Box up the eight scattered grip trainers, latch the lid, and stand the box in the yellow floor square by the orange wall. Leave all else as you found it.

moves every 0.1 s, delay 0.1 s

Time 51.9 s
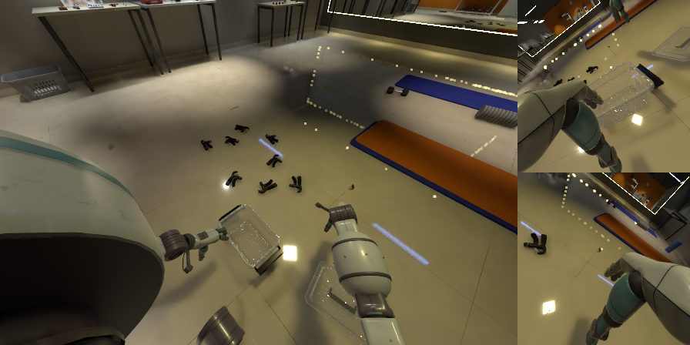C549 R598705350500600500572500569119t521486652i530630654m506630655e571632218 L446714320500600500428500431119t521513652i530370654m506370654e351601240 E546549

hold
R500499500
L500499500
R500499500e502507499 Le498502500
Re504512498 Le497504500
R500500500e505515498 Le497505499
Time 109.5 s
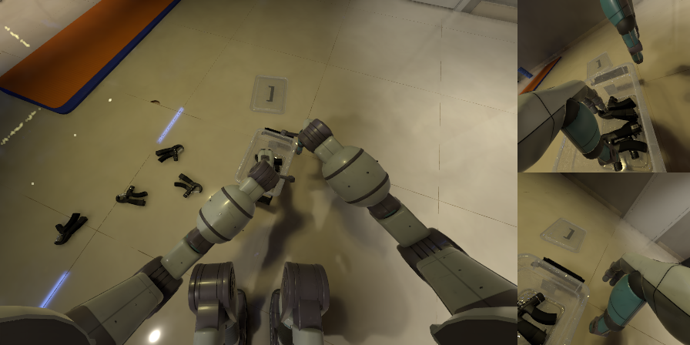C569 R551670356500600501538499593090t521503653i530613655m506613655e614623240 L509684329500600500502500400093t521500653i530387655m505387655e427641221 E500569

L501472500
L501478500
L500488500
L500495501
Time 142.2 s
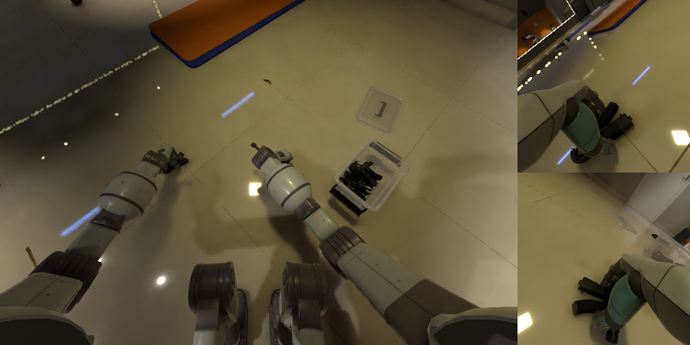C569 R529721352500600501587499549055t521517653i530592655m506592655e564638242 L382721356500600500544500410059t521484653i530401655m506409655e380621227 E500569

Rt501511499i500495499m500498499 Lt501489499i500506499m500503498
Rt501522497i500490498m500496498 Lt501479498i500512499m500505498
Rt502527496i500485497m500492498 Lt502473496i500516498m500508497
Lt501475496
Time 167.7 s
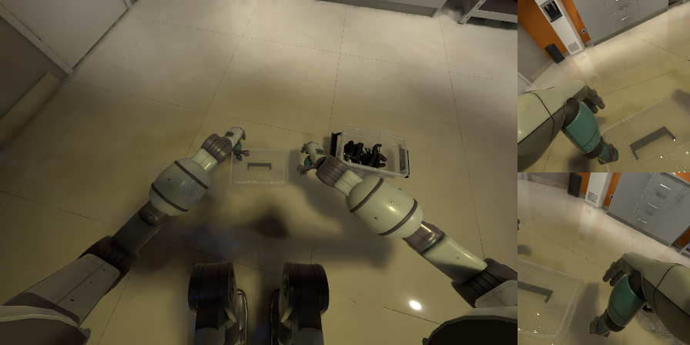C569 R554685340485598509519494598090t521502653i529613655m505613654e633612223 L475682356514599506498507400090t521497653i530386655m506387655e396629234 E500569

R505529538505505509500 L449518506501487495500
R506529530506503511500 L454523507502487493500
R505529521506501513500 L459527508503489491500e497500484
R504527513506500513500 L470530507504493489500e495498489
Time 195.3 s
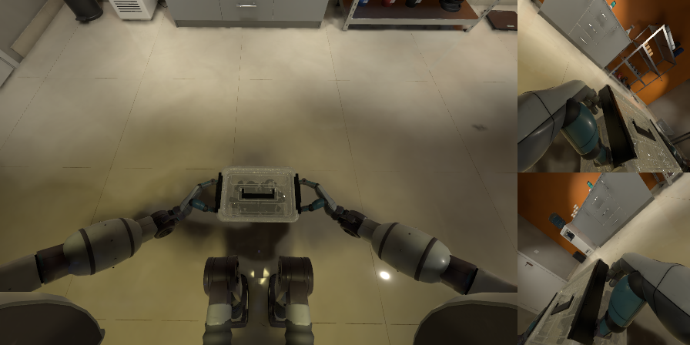C569 R541683296402521502504507600091t516501652i527615654m506609655e649598208 L459683296598522501503494400093t511499652i528383654m506390654e348593218 E500569

R493477500e495481498 L506476500e505482496
R493475500e496480497 L506475500e504481495
R493474500e497480497 L507474500e504481496
R494475499e497480497 L507475500e504482496
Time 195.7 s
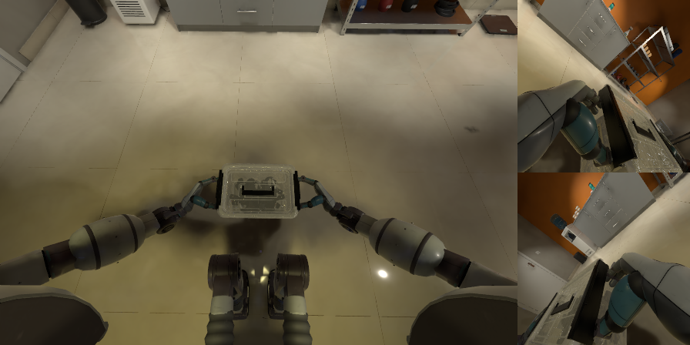C569 R541685300402521502503507600091t516501652i527615654m506609655e648600211 L459685300598522501503494400093t511499652i528383654m506390654e349595220 E500569

R494476499e497481498 L507476500e504482496
R493478499e496482498 L507477500e504483496
R493478499e496482498 L506477499e504483495
R493477499e496482498 L507477499e504483495
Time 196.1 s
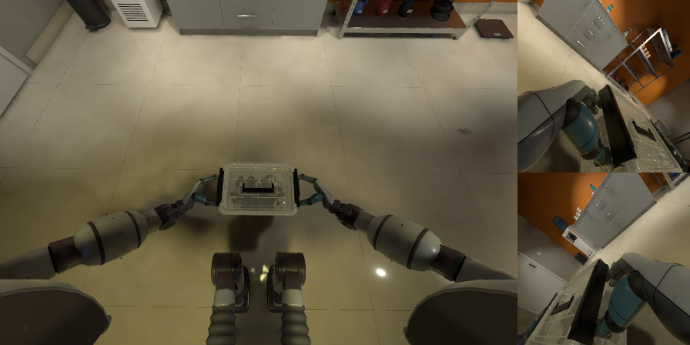C569 R541687303402521502504507600091t516501652i527615654m506609655e647602214 L459687303598522501503494400093t511499652i528383654m506390654e350597222 E500569

R494479499e496482498 L507479499e505484496
R494484499e495486499 L507483499499500499500e506487497
R493490499500500500500e496492499 L507489499e505493496
R493494499 Le503499497
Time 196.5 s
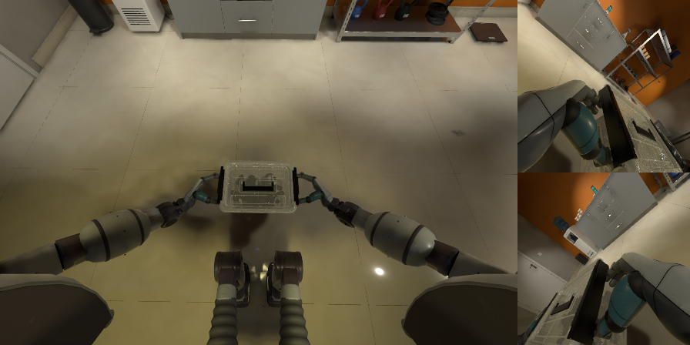C569 R541690305402521502503507600091t516501652i527615654m506609655e646603217 L459690305598522501503493400093t511499652i528383654m506390654e352599223 E500569

L507496499
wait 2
E498499
E483488
E456468
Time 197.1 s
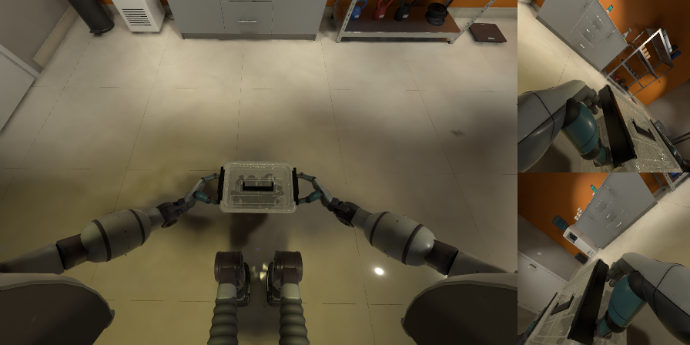C569 R541690305402521502503508600091t516501652i527615654m506609655e646602217 L459690305598522501503492400093t511499652i528383654m506390654e352599222 E500569

E422443
E390420
E366403
E355395
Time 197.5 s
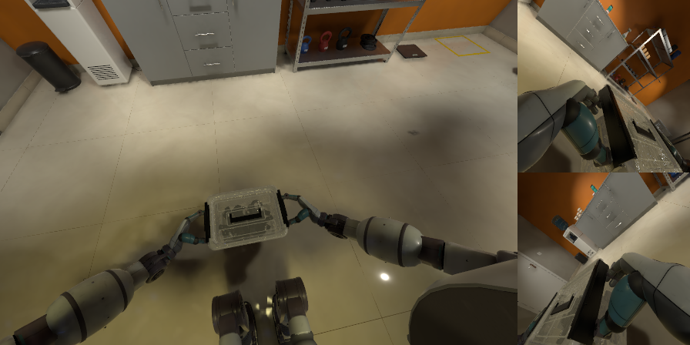C558 R522693310405521477478508597091t516501652i527615654m506609655e647605251 L443693289594522526528492404093t511499652i528383654m506390654e361602181 E485558

E359397
E376410
E406431
E442458
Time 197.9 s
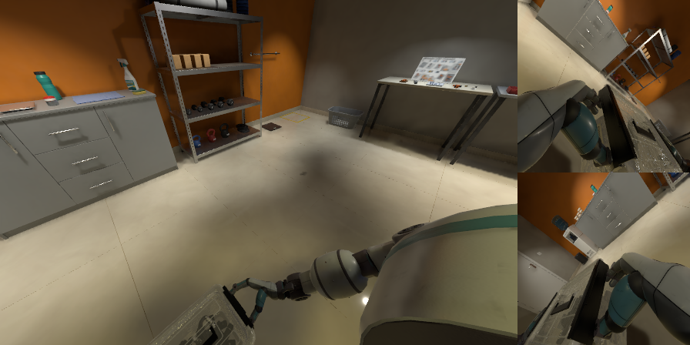C534 R476702303434521428428508568091t516501652i527615654m506609655e612614324 L422701242564522574577493436093t511499652i528383654m506390654e413610106 E452533

hold
hold
hold
hold
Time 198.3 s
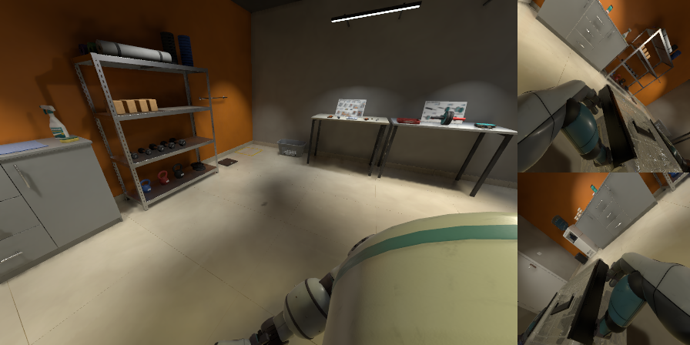C525 R461705295450521416415508553091t516501652i527615654m506609655e591617343 L421705225548522585588493453093t511499652i528383654m506390654e439614090 E440525

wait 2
E502501
E516510
E544527
R497497494 E578548
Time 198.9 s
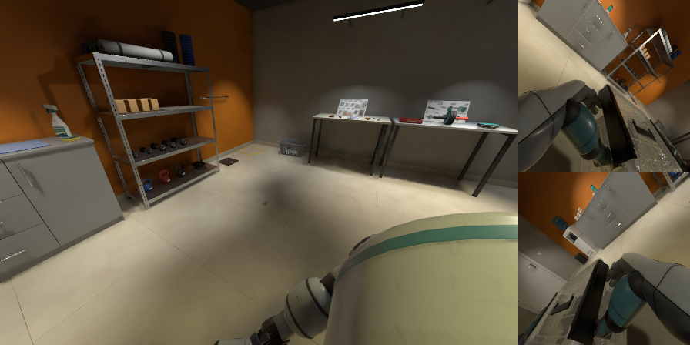C526 R463705296448521417417508555091t516501652i527615654m506609655e594617340 L421704227550522584587493451093t511499652i528383654m506390654e435613092 E442526

E611568
E634582
E644589
E641587
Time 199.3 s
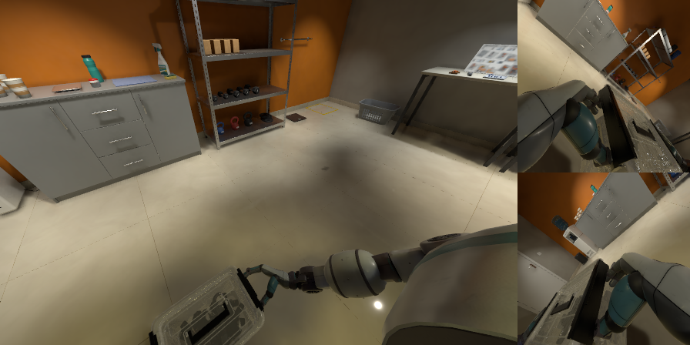C542 R498699308417521449449508586091t516501652i527615654m506609655e634611291 L429698264582522554556493418093t511499652i528383654m506390654e383607137 E468542

E624576
E595558
E558536
hold
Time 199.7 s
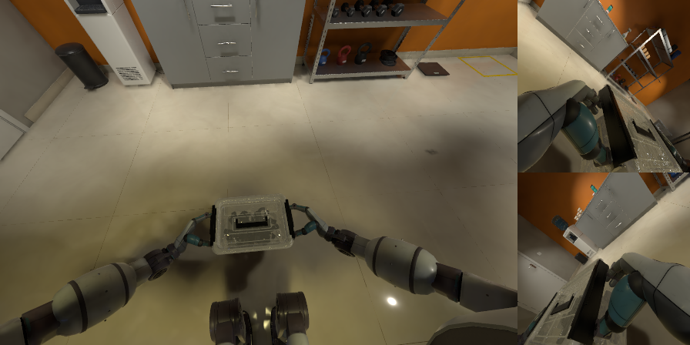C560 R536693304402521495497508600091t516501652i527615654m506609655e647605223 L455692299597522507509493401093t511499652i528383654m506390654e353601210 E496560

hold
hold
hold
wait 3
B504499495
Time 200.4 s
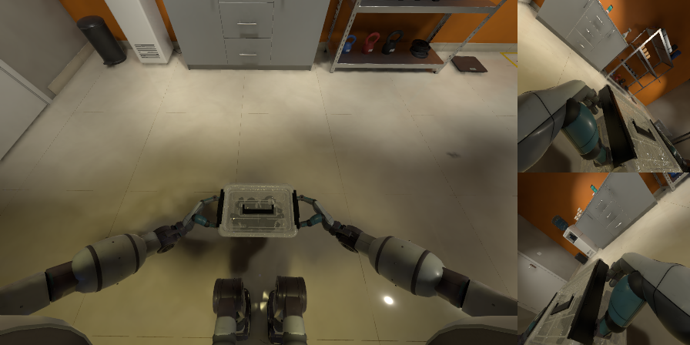C562 R541692303402521502503508600091t516501652i527615654m506609655e646604215 L459692303598522501503493400093t511499652i528383654m506390654e352601220 E500562

B513496487
B523491476
B532487467
B540484458
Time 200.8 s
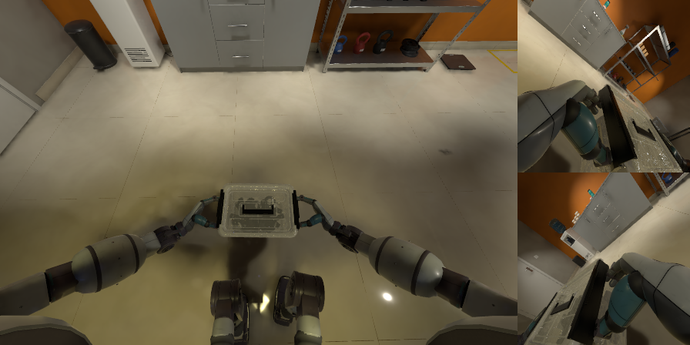C562 R541692303402522502503508600091t516501652i527615654m506609655e646604215 L459692303598522501503493400093t511500652i528383654m506390654e351601217 E500562

B547481450
B553478443
B558476437
B562474433
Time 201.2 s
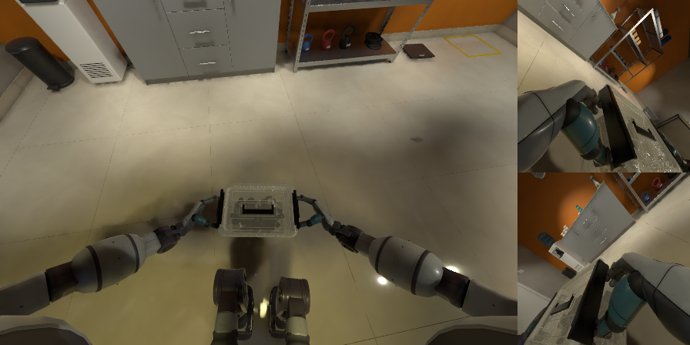C562 R541692303402522502503508600091t516501652i527615654m506609655e645604215 L459692303598522501503493400093t511499652i528383654m506390654e351601214 E500562

B565473431
B566472430
B566472429
B564472430
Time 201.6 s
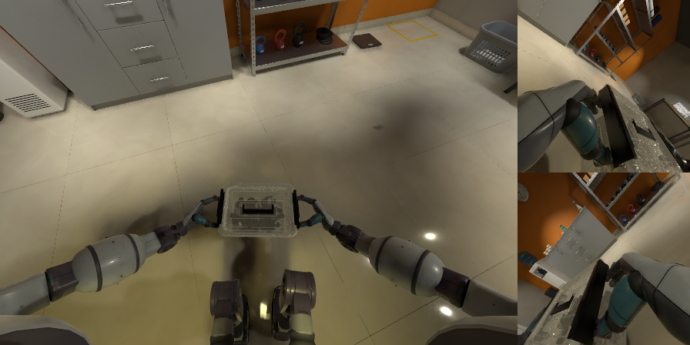C562 R541692303402522502503508600091t516501652i527615654m506609655e645604215 L459692303598522501503492400093t511499652i528383654m506390654e350601212 E500562

B561474434
B557476439
B552479444
B546481450
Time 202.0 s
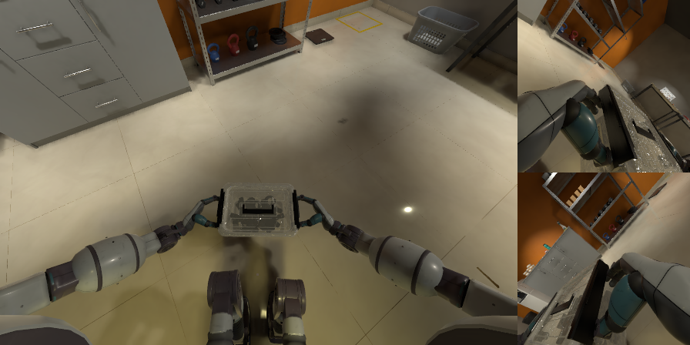C562 R541692303402521502503508600091t516501652i527615654m506609655e645604215 L459692303598522501503492400093t511499652i528383654m506390654e350601214 E500562

B539485459
B531488468
B522492477
B512496487
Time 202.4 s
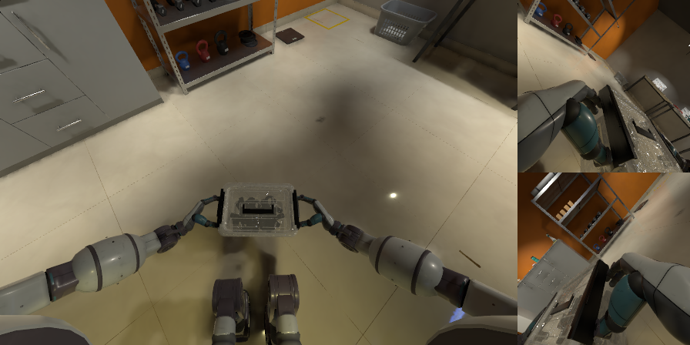C562 R541692303402521502503508600091t516501652i527615654m506609655e646604214 L459692303598522501503492400093t511499652i528383654m506390654e351601217 E500562

B505499495
Rt505506502 B504500499
B508499498
B514499495
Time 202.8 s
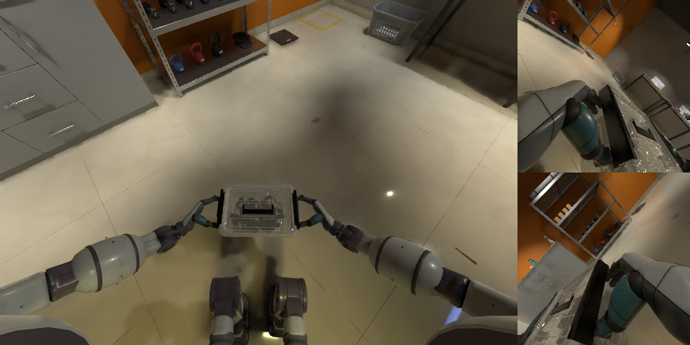C562 R541692303402521502503508600091t516501653i527615654m506609655e647604215 L459692303598522501503493400093t511500652i528383654m506390654e352601220 E500562

B521498493
B526498491
B531497490
B536497488
